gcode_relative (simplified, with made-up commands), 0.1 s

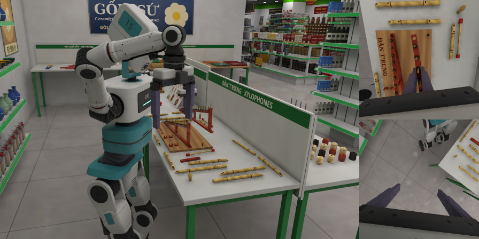R 420 -429 448, 0 0 -100, 50 87 0, 128. L 176 643 144, 0 1 -100, 76 64 0, 13. Base. Camera 688 -1266 739, -27 91 -31, 96 29 2

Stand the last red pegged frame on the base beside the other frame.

T2 G91 G1 X4.0 Y10.8 Z-13.0 A0.2 B0.0 C-3.2 S0.4
